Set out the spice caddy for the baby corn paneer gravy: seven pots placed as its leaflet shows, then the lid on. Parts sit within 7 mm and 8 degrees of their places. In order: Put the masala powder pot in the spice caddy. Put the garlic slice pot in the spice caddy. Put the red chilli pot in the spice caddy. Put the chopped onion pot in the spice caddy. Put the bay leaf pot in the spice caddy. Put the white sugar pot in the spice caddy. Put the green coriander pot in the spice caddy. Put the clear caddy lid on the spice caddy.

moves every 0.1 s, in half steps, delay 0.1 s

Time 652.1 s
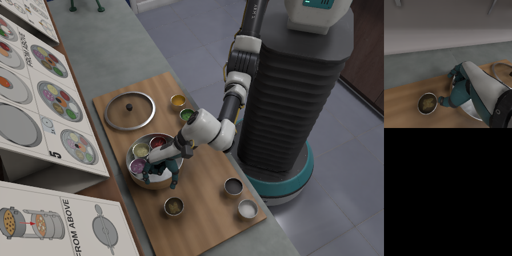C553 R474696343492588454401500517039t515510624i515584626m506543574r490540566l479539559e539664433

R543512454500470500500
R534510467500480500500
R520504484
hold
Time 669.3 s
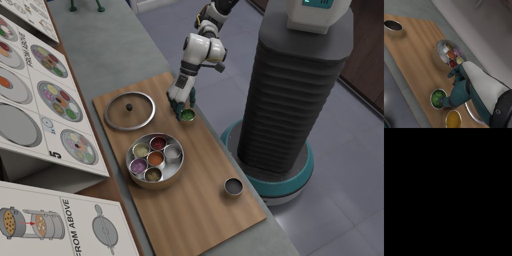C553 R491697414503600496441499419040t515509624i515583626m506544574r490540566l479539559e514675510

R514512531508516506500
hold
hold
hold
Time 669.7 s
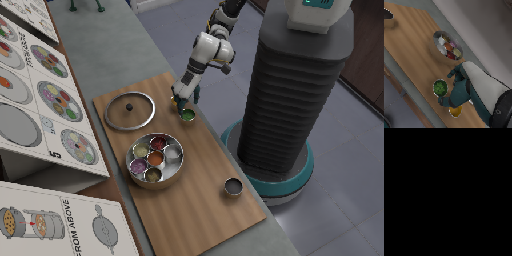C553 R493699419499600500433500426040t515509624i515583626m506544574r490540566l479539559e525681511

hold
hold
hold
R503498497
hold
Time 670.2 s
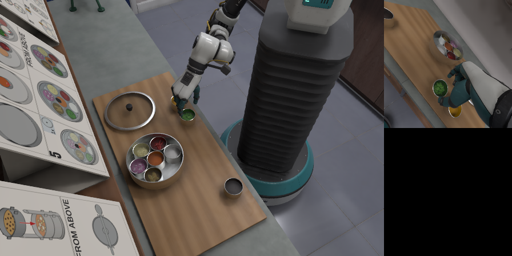C553 R493699419499600500433500425040t515509624i515583626m506544574r490540566l479539559e525681510

hold
hold
R501512498t499497500i500504500
R501526498
R501538498t500497500
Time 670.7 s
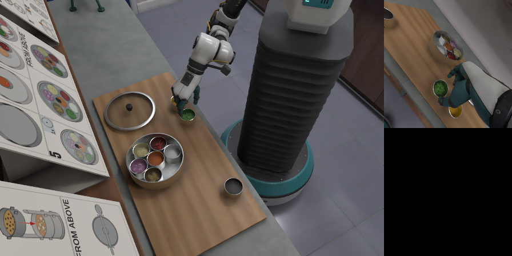C553 R493700419499600500434500425040t515509624i515584626m506544574r490540566l479539559e526681510

R502540499t500499500
R502536499
R502528499
R501514498
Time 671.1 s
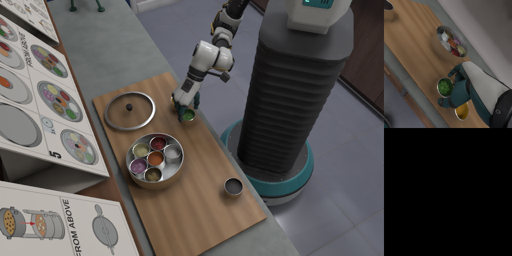C553 R493708419500600501433500425044t515506625i515587626m506544574r490540566l479539559e531683511

hold
hold
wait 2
Rt500505500i500495500
R502498499t500511500i500489500
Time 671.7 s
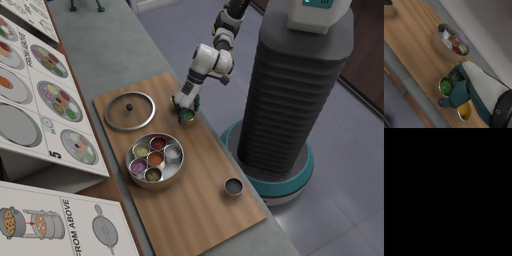C553 R493710419500600500433500425044t515506625i515587626m506544574r490540566l479539559e532683511

Rt500511500i500489500
Rt500503500i500497500m500500499r500500499
Rt500508499i501493499m500500497r500500498l500500498
Rt501513498i502487498r500500497
R502494499m500500497r500500497l501500497
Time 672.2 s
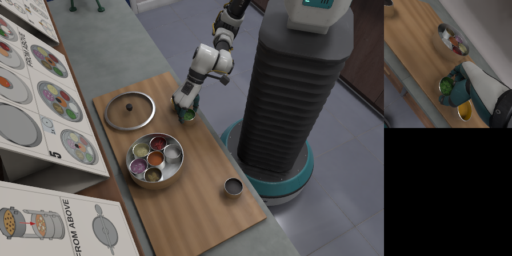C553 R493710419500600500433500425034t515513624i515581625m506544573r490540565l479539558e532683511

R502478499t501515498i501485498m500500497r500500497
R501456498m500500497r500500497l501501498
R501430496m500500497r500500497l500500498
R499414490500498500500m500500497r500500497l500500498
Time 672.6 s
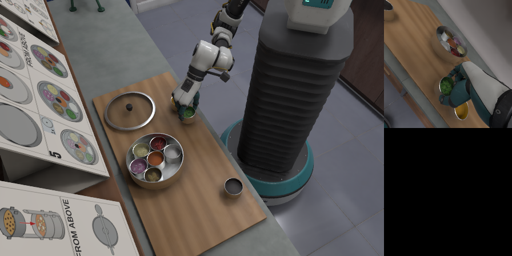C553 R493705419500600500433500425034t515513624i515580625m506544569r490540561l479540555e530682511

R493424462500496500500
R485446427500494500500m500500497r500501497l500501498
R478472400499492498500
R475490388500490500500t501515498m500500497l500501498
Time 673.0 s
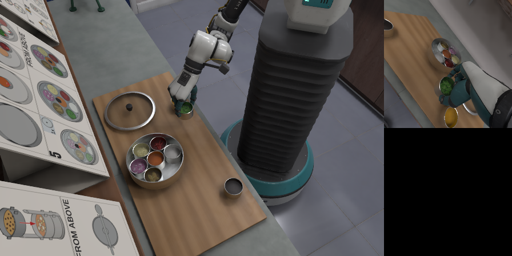C553 R490692410500600500436500424034t515513624i515580625m506544566r490540558l479540553e524682500

R474500387500490500500
R475502388500490500500m500501498r500501499l500501499
R474500391498492501500
R475500395499492502500
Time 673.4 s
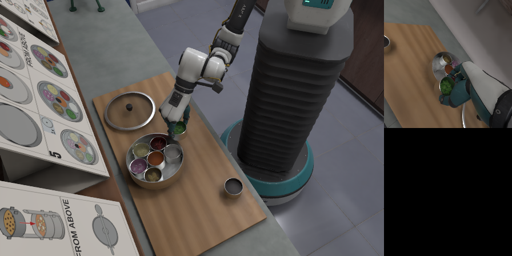C553 R485693388501600500441501419034t515513624i515580625m506544563r490541557l478541552e527683475

R478500404499494502500r499502499
R481500416499494502500
R483500430
R485498444498496501500
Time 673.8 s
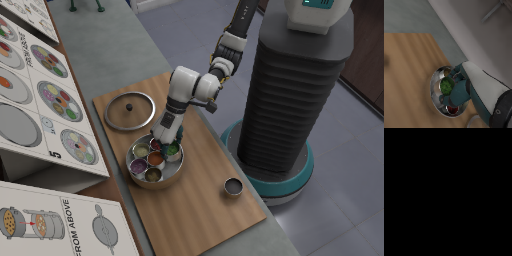C553 R480693370501600500445501417034t515514624i515580625m506545563r490543556l478542551e529677456

R493498469
hold
R502498501
hold
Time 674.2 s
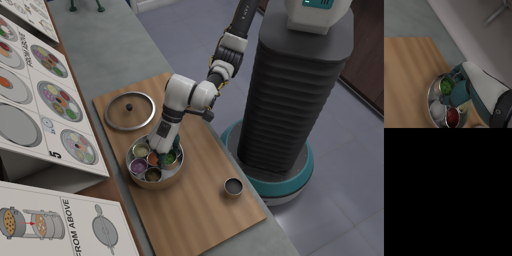C553 R479693364501600500446500416034t515514624i515580625m506545563r490543556l478542551e528673450

hold
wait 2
R501496504
hold
hold
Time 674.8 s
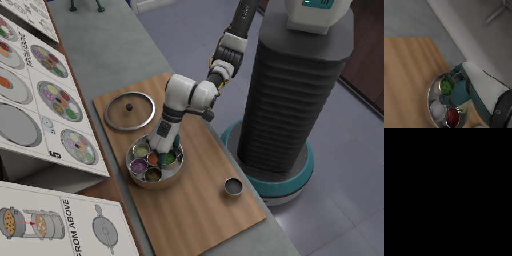C553 R479693365500600500446500416034t515514624i515580625m506545563r490543556l478542551e528673450

hold
R506508498
R510518497501500502500
R511528497
R508528498
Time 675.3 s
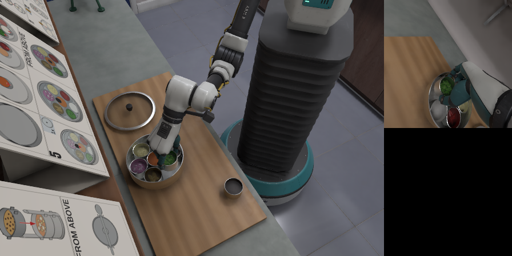C553 R479695364500600500446500416034t515514624i515580625m506545563r490543556l478542551e529674450

R504536499
R502540501
R502540501
R502534501
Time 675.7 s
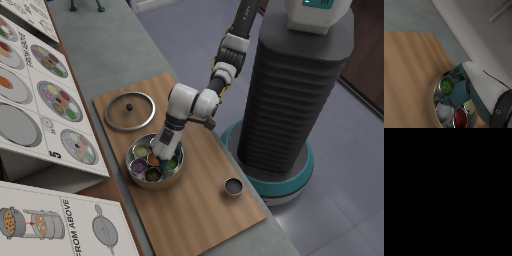C553 R480703364500600500446500416034t515514624i515580625m506545563r490543556l478542551e531675451

R502524501
R502514501
R502504501
hold
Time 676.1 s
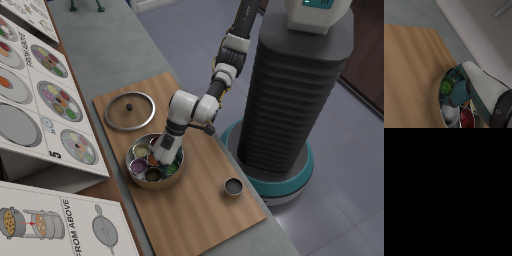C553 R480709364500600500446500416034t515514624i515580625m506545563r490543556l478542551e532676452

hold
Rt500511499i501489499
Rt500504500i500496500
Rt500499500i500501500
Rt500497500i500503500
Rt500497500i500503500
hold
R502494501
R502474501
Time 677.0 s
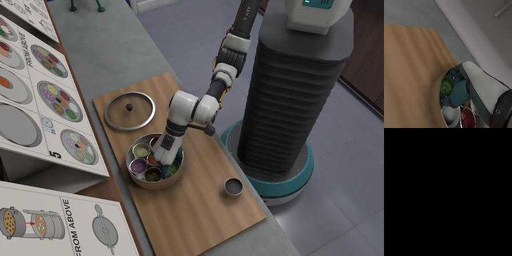C553 R480709364500600500446500416039t515510624i515583625m506545563r490543556l478542551e532676453

R501452502500502500500
R497430511497508497500m500500502r500499501l500499501
R490426524496518493500m500499506r500499502l500498504
R482444543493528490500m500498507r500498506l500499503
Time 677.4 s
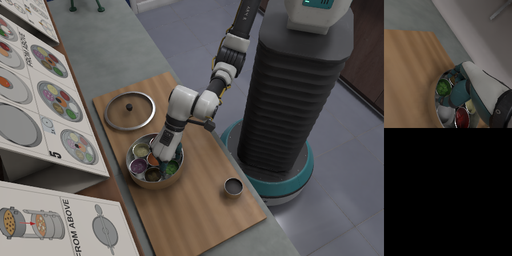C553 R479702364500600499444500417040t515510624i515584625m506545563r490543556l478542551e530675452

R473470558490534488500m500499507r500499504l501498504
R470490567488538487500m500500506l501499504
R468494568486538488500r500498503l501499504
R471496563486538488500r500498503l500501503
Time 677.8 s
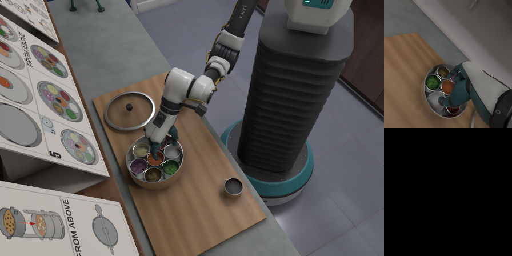C553 R475695374507599492428499431039t515509624i515584625m506543571r490541561l478539556e525677460

R474496560484538488500m500500501r500499503l501500502
R476496559484538490500
R476498559483538491500r500501501
R475498557483538493500r500501501
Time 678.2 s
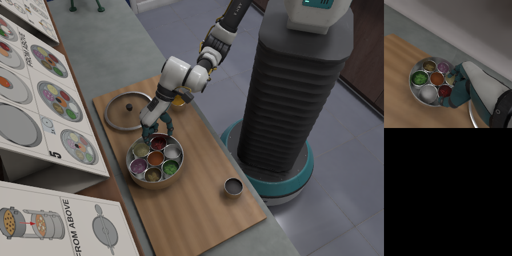C553 R469695385511597479412499452039t515509624i515584625m506543574r490539564l479539559e518678475

R475498557483540493500r500501501
R477496557482540495500
R479498556482540495500r500500501
R479498556480538497500
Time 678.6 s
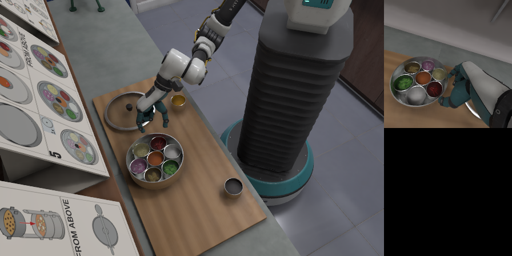C553 R464694396508593465403500476039t515509624i515584625m506543574r490540565l479539560e513677489

R479498554480538497500
R479498554481538499500
R479500554482540501500
R479498554482538503500
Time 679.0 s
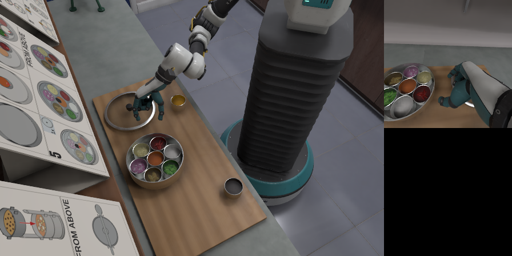C553 R459695406499588453400500502039t515509624i515584625m506543574r490540566l479539560e509673503

R479500556482540503500
R479500556482538503500
R477502557481540506500
R477504557481538508500
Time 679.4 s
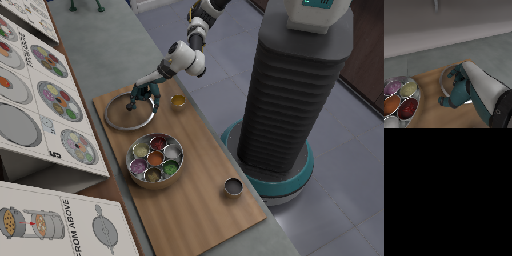C553 R454695417484582444404500528039t515509624i515584625m506543574r490540566l479539560e507669514

R477508557483540507500
R476514559484540509500
R476518559484538511500
R477524557486534510500
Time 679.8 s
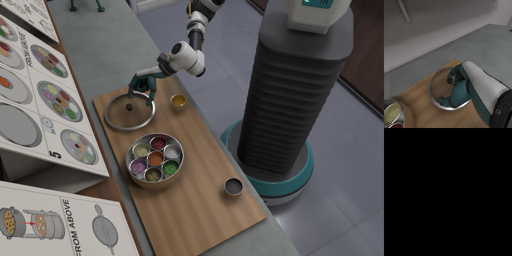C553 R449696428465573442414500552039t515509624i515584625m506543574r490540566l479539560e507666520

R479522550490528507500
R486514531
R495504512499506502500
hold
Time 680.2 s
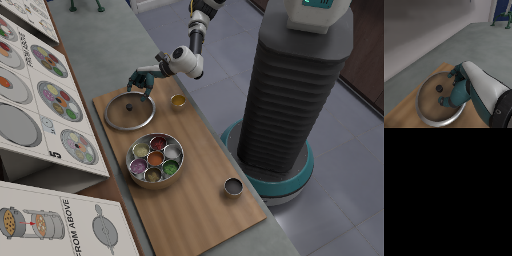C553 R444700438451567444425500567039t515509624i515584625m506543574r490540566l479539560e509666524

hold
hold
hold
R501498498
R501498496
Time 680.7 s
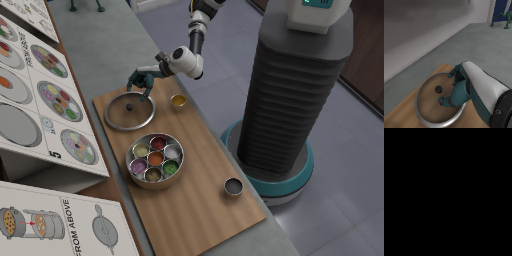C553 R444700438450567445426500567039t515509624i515584625m506543574r490540566l479539560e509666524

hold
hold
hold
R494510487t500506500i500494500
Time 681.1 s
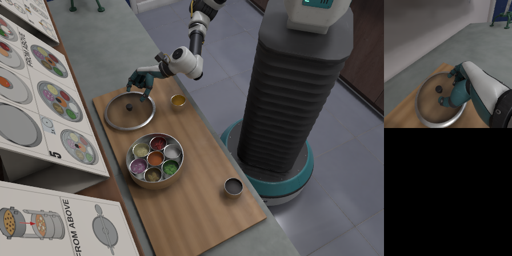C553 R444700438450567445426500567039t515509624i515584625m506543574r490540566l479539560e510666523

R485522477499500498500t500512500i500488500
R477532471
R477534471t500504500i501496500
R480532477t500501500i500498500
